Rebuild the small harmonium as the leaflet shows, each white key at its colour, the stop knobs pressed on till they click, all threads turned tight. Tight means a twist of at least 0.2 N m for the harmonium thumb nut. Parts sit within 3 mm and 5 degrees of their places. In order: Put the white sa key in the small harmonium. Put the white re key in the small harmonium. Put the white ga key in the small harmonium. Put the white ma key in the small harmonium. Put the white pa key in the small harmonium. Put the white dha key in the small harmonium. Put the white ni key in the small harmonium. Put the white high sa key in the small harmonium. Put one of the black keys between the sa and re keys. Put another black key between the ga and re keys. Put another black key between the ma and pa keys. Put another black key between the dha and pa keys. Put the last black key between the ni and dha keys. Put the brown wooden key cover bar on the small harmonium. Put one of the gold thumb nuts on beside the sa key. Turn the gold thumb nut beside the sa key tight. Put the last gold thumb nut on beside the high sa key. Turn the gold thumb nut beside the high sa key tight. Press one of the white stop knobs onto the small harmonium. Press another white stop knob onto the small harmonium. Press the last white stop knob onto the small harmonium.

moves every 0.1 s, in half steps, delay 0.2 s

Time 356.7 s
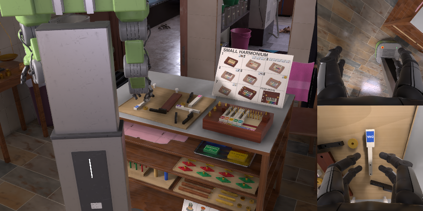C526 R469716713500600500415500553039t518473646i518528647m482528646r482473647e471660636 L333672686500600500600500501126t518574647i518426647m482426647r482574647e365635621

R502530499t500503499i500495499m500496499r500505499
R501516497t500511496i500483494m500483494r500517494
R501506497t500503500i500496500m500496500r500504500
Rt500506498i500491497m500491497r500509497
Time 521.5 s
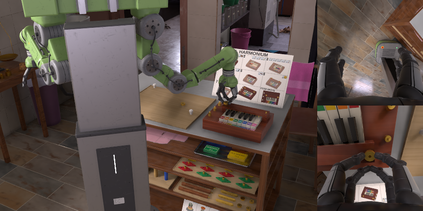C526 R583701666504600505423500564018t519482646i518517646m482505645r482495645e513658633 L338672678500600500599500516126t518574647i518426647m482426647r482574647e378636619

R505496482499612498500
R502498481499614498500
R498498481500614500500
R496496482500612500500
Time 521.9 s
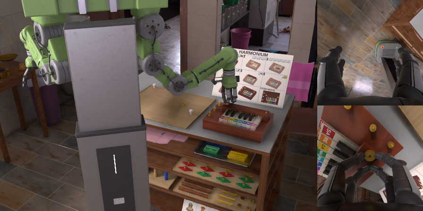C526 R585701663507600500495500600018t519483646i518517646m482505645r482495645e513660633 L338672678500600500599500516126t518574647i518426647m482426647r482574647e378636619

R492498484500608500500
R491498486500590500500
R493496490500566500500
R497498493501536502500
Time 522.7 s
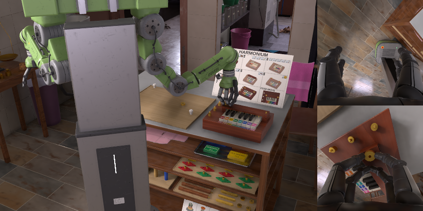C526 R583701659504600495583500556019t518482646i518517646m482505645r482495645e513661633 L338672678500600500599500516126t518574647i518426647m482426647r482574647e378636619

Rt501520491i500470485m500473483r500527483
Rt500507497i500489496m500490495r500510495
Rt500499500i500500501m500501500r500499500
Rt500499500i500501500m500501500r500499500
Rt500499500i500501500m500501500r500499500
Rt500498499i500501499m500501499r500499499
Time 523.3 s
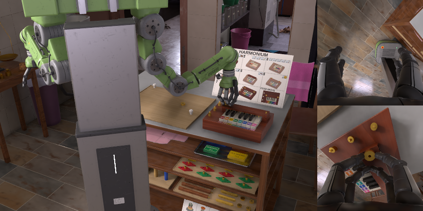C526 R583701659504600494583500555021t518481646i518518647m482506645r482494646e513661633 L338671678500600500599500516126t518574647i518426647m482426647r482574647e378636619

Rt500495500i500505499m500507500r500493500
Rt501491500i500509499m500517500r500484500
Rt501494501i500508500m500517501r500483501
Rt501498500i500503500m500513501
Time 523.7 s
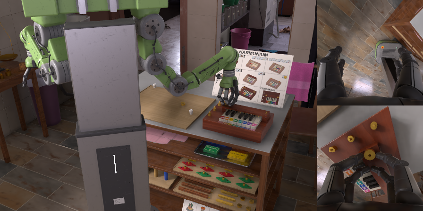C526 R583701658504600494583500555030t518476646i518522646m482510645r482490645e513661633 L338671678500600500599500515126t518574647i518426647m482426647r482574647e378636619

Rt500502501
Rt500502500i500498500
hold
hold
R497496499
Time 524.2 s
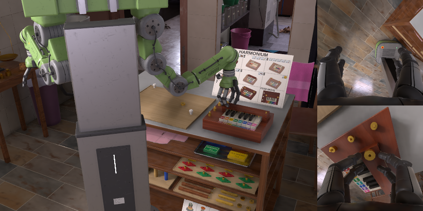C526 R583701659504600494583500555036t519474647i518526646m482525646r482475646e513661633 L338671678500600500599500516126t518574647i518426647m482426647r482574647e378636619

R497490499
R499484498
R499482498
R498482496
hold
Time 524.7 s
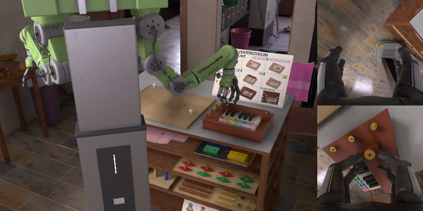C526 R583699659504600494583500555036t519474646i518526646m482525646r482475646e514661633 L338671678500600500599500516126t518574647i518426647m482426647r482574647e378636619

hold
hold
R500494500t500495500i500506500m500506500r500494500
R498490501500498500500
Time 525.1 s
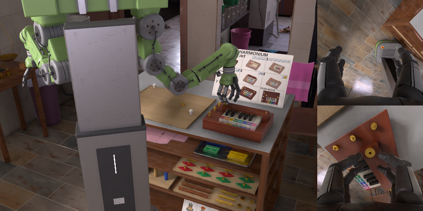C526 R583697659504600494583500555036t519474646i518526646m482525646r482475646e514660633 L338671678500600500599500516126t518574647i518426647m482426647r482574647e378636619

R493490503500490500500
R485490510500476500500
R465490525501450502500
R449492542501424502500
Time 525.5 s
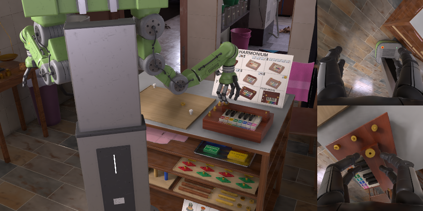C526 R583696659504600494582500558046t519469647i518531646m482531646r482469646e514659633 L338671678500600500599500516126t518574647i518426647m482426647r482574647e378636619

R436496552501406502500
R432500557502398504500
R429510560502394504500e461494497 Le500502500
R431518559502392504500
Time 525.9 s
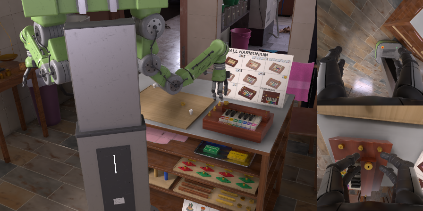C526 R571694669506600498534500594047t519469647i518532646m482531646r482469646e507659634 L338671678500600500599500516126t518574647i518426647m482426647r482574647e378636619

R431524559500392504500
R431528559499392503500
R429530560501392502500
R431532559500394504500
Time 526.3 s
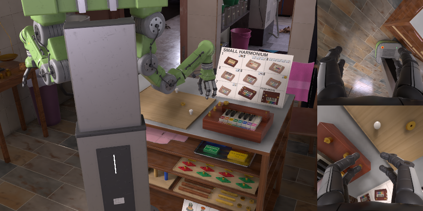C526 R557699683504600501456501590047t519469647i518532646m482531646r482469646e500658633 L338672678500600500599500516126t518574647i518426647m482426647r482574647e378636619

R431534559499394503500
R431532559501394502500
R431532559501394502500
R434530558498398501500
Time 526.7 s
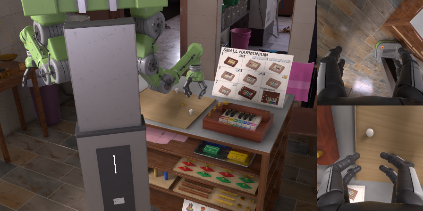C526 R542706696501600501405501531047t519469647i518532646m482531646r482469646e496659635 L338672678500600500599500516126t518574647i518426647m482426647r482574647e378636619

R444526549500412500500
R454520539500428500500
R470514525500452500500
R485506514502476499500
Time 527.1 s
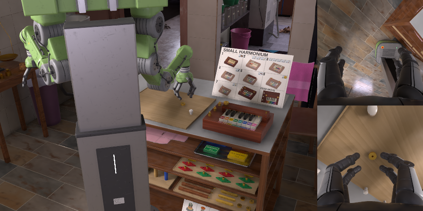C526 R529712708500600500407500462047t519469647i518532646m482531646r482469646e495659639 L338672678500600500599500516126t518574647i518426647m482426647r482574647e378636619

R494502505503490501500
hold
hold
R501498497
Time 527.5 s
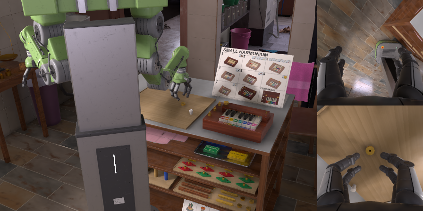C526 R525714711500600500416500446047t519469647i518532646m482531646r482469646e494659641 L338672678500600500599500516126t518574647i518426647m482426647r482574647e378636619

hold
R501498497
R503498496
hold
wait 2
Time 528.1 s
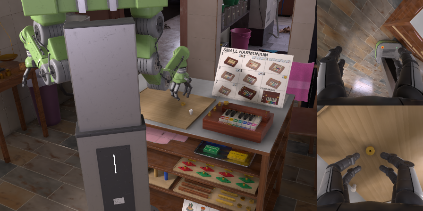C526 R526714711500600500416500446047t519469647i518532646m482531646r482469646e494659641 L338672678500600500599500516126t518574647i518426647m482426647r482574647e378636619

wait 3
R497512499t500505500i500496500m500495500r500504500
R496526500
R497538499t500505500i500496500r500504500
R500540500t500505500i500496500m500496500r500504500
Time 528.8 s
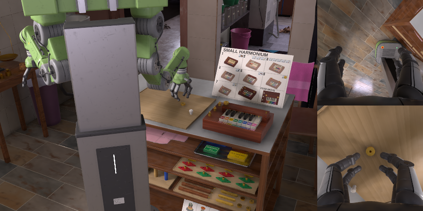C526 R526715711500600500416500446046t519470647i518531646m482531646r482469646e494659641 L338672678500600500599500516126t518574647i518426647m482426647r482574647e378636619

R499530498t500505500i500496500m500496500r500504500
R499516498t500505500i500496500m500496500r500504500
R499506498t500505500i500496500m500496500r500504500
Rt500505500i500496500m500496500r500504500
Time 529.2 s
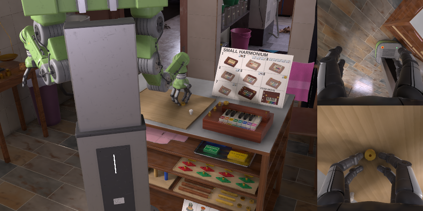C526 R525723711500600500416500446032t519478646i518526646m482524646r482475646e494660641 L338672678500600500599500516126t518574647i518426647m482426647r482574647e378636619

Rt500505500i500496500m500496500r500504500
Rt500505500i500496500m500496500r500504500
Rt500499500i500501500m500496500r500504500
Rm500496500r500504500
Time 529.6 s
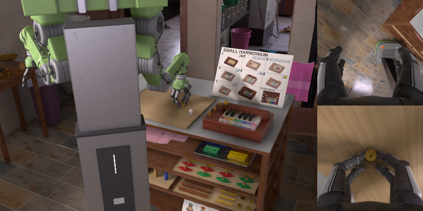C526 R525724711500600500416500446024t519482647i518522646m482520646r482479646e494661641 L338672678500600500599500516126t518574647i518426647m482426647r482574647e378636619

Rt500499499m500496500r500504500
Rm500496500r500504500
Rm500496500r500504500
Rt500499500m500496500r500504500
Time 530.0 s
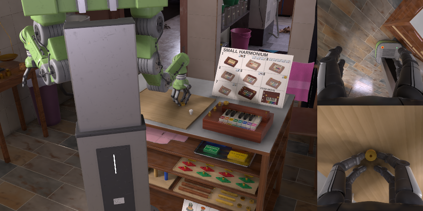C526 R525724711500600500416500446025t519482646i518523646m482516646r482484646e494661641 L338672678500600500599500516126t518574647i518426647m482426647r482574647e378636619

Rm500496500r500504500
Rm500496500r500504500
Rm500496500r500504500
Rm500496500r500504500
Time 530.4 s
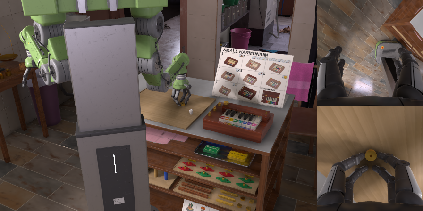C526 R525724711500600500416500446026t519481646i518523646m482511646r482488646e494661641 L338672678500600500599500516126t518574647i518426647m482426647r482574647e378636619

Rm500496500r500504500
Rm500496500r500504500
Ri500499500m500499500r500501500
Rt500504499i500494498m500494497r500506497
Rt500508498i500488497m500489495r500511495
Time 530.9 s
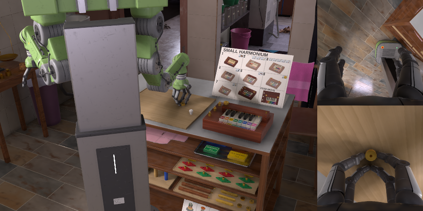C526 R525724711500600500416500446026t519481646i518523646m482507647r482492647e494661641 L338672678500600500599500516126t518574647i518426647m482426647r482574647e378636619

Rt500503500i500498500m500498500r500503500
Rt500501500i500499500m500497499r500503499
Rt500504498i500493498m500492496r500508496
Rt500508497i500487496m500487493r500513493
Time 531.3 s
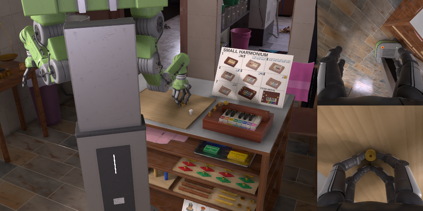C526 R525724711500600500416500446021t519483646i518520646m482506646r482494646e494661641 L338672678500600500599500516126t518574647i518426647m482426647r482574647e378636619

hold
R499488498m500487494r500513494
R501476497
R507466492500498500500t500508497
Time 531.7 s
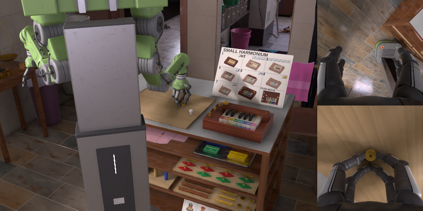C526 R525724711500600500416500446021t519483646i518520646m482505646r482494646e494661641 L338672678500600500599500516126t518574647i518426647m482426647r482574647e378636619

R517458485500494500500
R543450464500484500500
R568446443500474500500
R588444429500466500500
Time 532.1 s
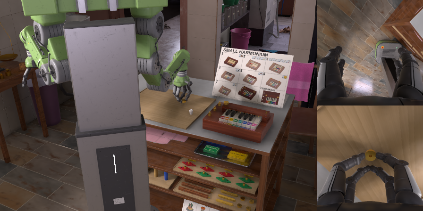C526 R527717710500600500417500445021t519483646i518520646m482505646r482494646e494660640 L338672678500600500599500516126t518574647i518426647m482426647r482574647e378636619

R599444420497462499500
R604444415497460499500
R605448417497460499500
R605452417497460499500
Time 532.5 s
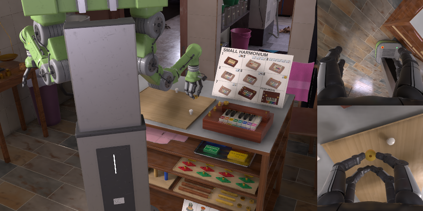C526 R544705696500600501431501427021t519483646i518520646m482505646r482494646e497656636 L338671678500600500599500516126t518574647i518426647m482426647r482574647e378636619

R604458415497460499500
R606468415499460498500
R604480415500460500500
R604490415499460498500
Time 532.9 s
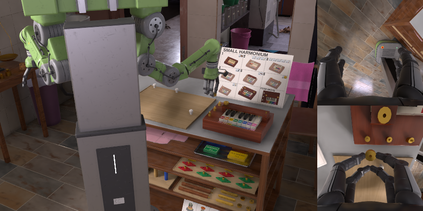C526 R566696678500600500456500410021t519483646i518520646m482505646r482494646e505649635 L338672678500600500599500516126t518574647i518426647m482426647r482574647e378636619

R606496415499460498500
R604502415499460498500
R604506415499460498500
R602510416499462498500
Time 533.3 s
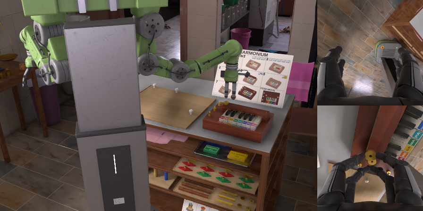C526 R588693661499600501483500401021t519483646i518520646m482505646r482494646e518643633 L338671678500600500599500516126t518574647i518426647m482426647r482574647e378636619

R600510417498462496500
R587510428500466496500
R571508440501472497500
R549506459501480497500
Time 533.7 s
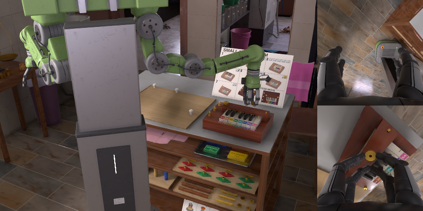C526 R610695643498600500512500401021t519483646i518520646m482505646r482494646e535637630 L338671678500600500599500516126t518574647i518426647m482426647r482574647e378636619

R528502476500488496500
R510500489
hold
hold
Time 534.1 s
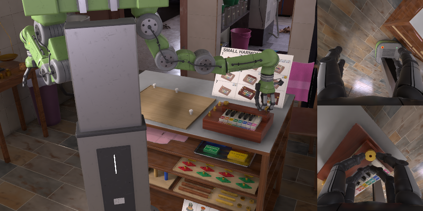C526 R621697634499600500527501404021t519483646i518520646m482505646r482494646e545632626 L338671678500600500599500516126t518574647i518426647m482426647r482574647e378636619

R500498500
hold
hold
hold
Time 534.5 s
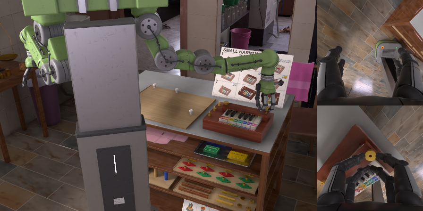C526 R621697633500600500528500404021t519483646i518520646m482505646r482494646e545632626 L338671678500600500599500516126t518574647i518426647m482426647r482574647e378636619

hold
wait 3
R497500499
hold
R497498499
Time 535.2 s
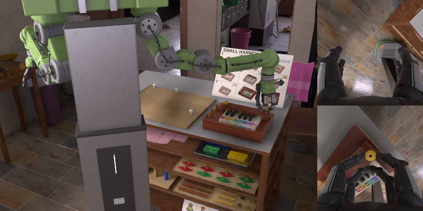C526 R621697633500600500528500404021t519483646i518520646m482505646r482494646e545632626 L338671678500600500599500516126t518574647i518426647m482426647r482574647e378636619

hold
hold
R496498500
R496500502500498500500
R497502499500484500500
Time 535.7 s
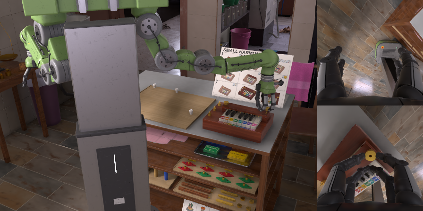C526 R621697634500600500528500404021t519483646i518520646m482505646r482494646e544632626 L338671678500600500599500516126t518574647i518426647m482426647r482574647e378636619

R498504496500468500500
R501506493500458500500
R500508491500456500500
R501508493500464500500
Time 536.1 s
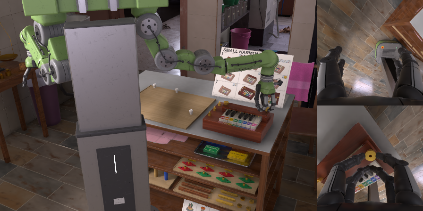C526 R621698634500600500539500408021t519483646i518520646m482505646r482494646e544632626 L338671678500600500599500516126t518574647i518426647m482426647r482574647e378636619

R500506496500474500500
R500502496500486500500
R498502496
R497500499
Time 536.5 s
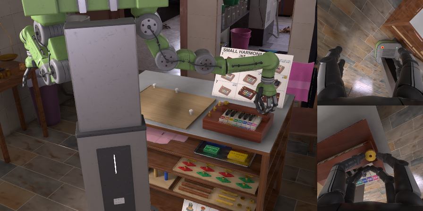C526 R622700633500600500562500421021t519483646i518520646m482505646r482494646e545632626 L338671678500600500599500516126t518574647i518426647m482426647r482574647e378636619

hold
hold
R496498502502524499500
R494498507502552499500
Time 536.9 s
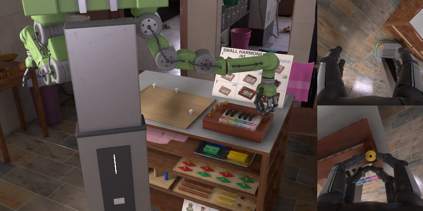C526 R622701632500600500563500422020t519484646i518520646m482505646r482494646e545632626 L338671678500600500599500516126t518574647i518426647m482426647r482574647e378636619

R493498512500584500500
R494498516500606500500
R499498516500616500500
R501498517500620500500
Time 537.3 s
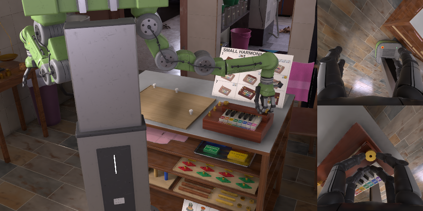C526 R621701634500600500522500402020t518484646i518520646m482505646r482494646e544633626 L338671678500600500599500516126t518574647i518426647m482426647r482574647e378636619

R505498515500620500500
R509498514500620500500
R511498510500620500500
R514496507503620501500
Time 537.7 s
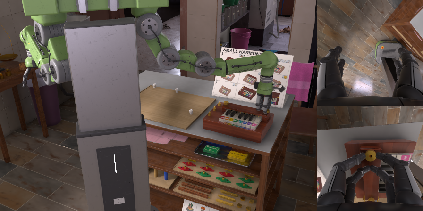C526 R622701638500600500448500415020t518484646i518520646m482505646r482494646e545635628 L338671678500600500599500516126t518574647i518426647m482426647r482574647e378636619

R514496502504620500500
R514496498504620500500
R515496495504620498500
R514496491504620498500
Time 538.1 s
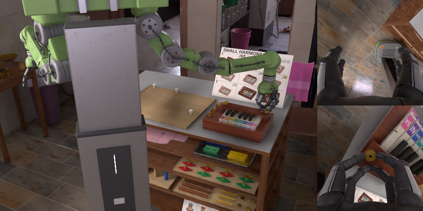C526 R625701639500600501401500486020t518483646i518520646m482505646r482494646e549635629 L338671678500600500599500516126t518574647i518426647m482426647r482574647e378636619

R512496488504620498500
R508496485503620496500
R505496482503620496500
R500496482501620497500
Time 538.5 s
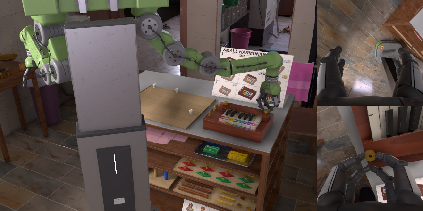C526 R629700638503600503434500575020t518483646i518519646m482505646r482494646e550636628 L338671678500600500599500516126t518574647i518426647m482426647r482574647e378636619

R498496481501620497500
R494496483499620498500
R490496483500620500500
R487498486500620500500
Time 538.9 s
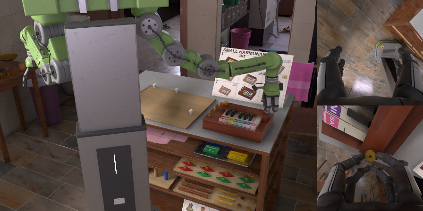C526 R630700634507600500505500600020t518483646i518519646m482505646r482494646e549638627 L338671678500600500599500516126t518574647i518426647m482426647r482574647e378636619

R485498487500618500500
R482496491500618500500
R482496495500620500500
R481496498500616500500
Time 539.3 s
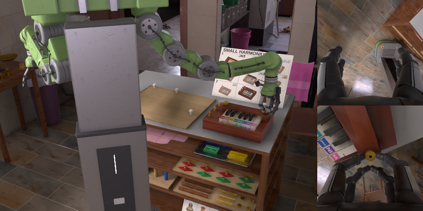C526 R627700631504600494586500550020t518483646i518520646m482505646r482494646e548640627 L338671678500600500599500516126t518574647i518426647m482426647r482574647e378636619

R484496499500594500500
R487498502500568500500
R492496502500538500500
hold
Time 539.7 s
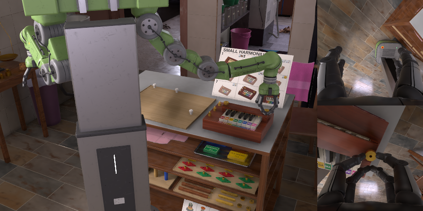C526 R624700631498600493597500477020t518484646i518520646m482505646r482494646e548640627 L338671678500600500599500516126t518574647i518426647m482426647r482574647e378636619

hold
R501496497500476500500t500505498i500490497m500490496r500510496
R505496496500448500500t500502500i500497499m500497499r500503499
R510496498502418499500t500499500i500501500m500501500r500499500
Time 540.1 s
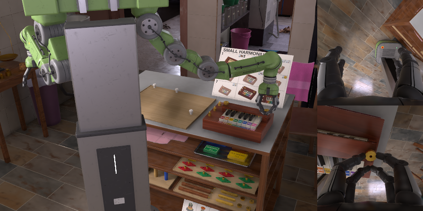C526 R624700631498600493595500468020t518484646i518520646m482505646r482494646e548640627 L338671678500600500599500516126t518574647i518426647m482426647r482574647e378636619

R513494498502398499500t500499500i500501500m500501500r500499500
R514496502500386500500t500498500i500502500m500502500r500498500
R513496505500384500500t500498500i500502500m500502500r500498500
R512498507500384500500t500494500i500505500m500507500r500493500
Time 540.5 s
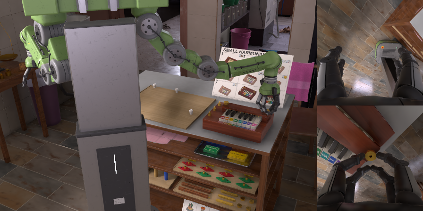C526 R626700631502600493598500520024t518482646i518522647m482507646r482493646e548640627 L338671678500600500599500516126t518574647i518426647m482426647r482574647e378636619

R509500509500386500500t500493500i500506500m500514500r500486500
R506498513500386500500t500495500i500503500m500514500r500486500
R502496514500384500500t500499500i500500501m500511500
R498498514500384500500t500502500i500497500
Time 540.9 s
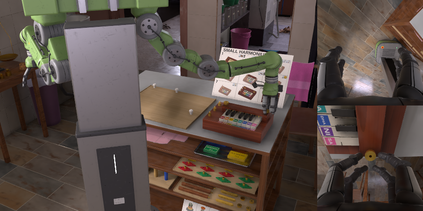C526 R629700633506600497540500592036t518475646i518527647m482516646r482484646e548639627 L338671678500600500599500516126t518574647i518426647m482426647r482574647e378636619

R496498515502384499500
R493498514502384499500t500501500
R490498511500384500500
R486498509500386500500i500499500
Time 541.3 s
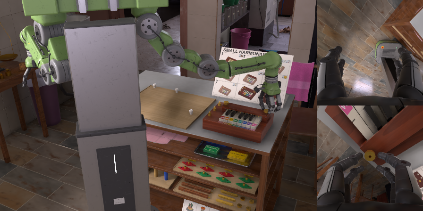C526 R629700637506600503456500590033t518476646i518525647m482524646r482477646e549638627 L338671678500600500599500516126t518574647i518426647m482426647r482574647e378636619

R486498507500386500500
R484498503500384500500
R481498502500384500500
R481498498500384500500
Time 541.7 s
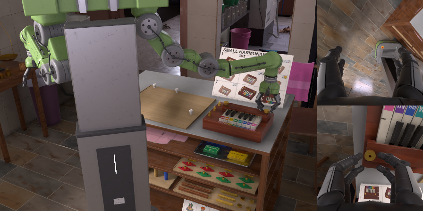C526 R627700639502600507404500527032t518476646i518524647m482524646r482476646e549636627 L338671678500600500599500516126t518574647i518426647m482426647r482574647e378636619

R482498495500384500500
R484498490500386500500
R485498487500386500500
R490496485500384500500
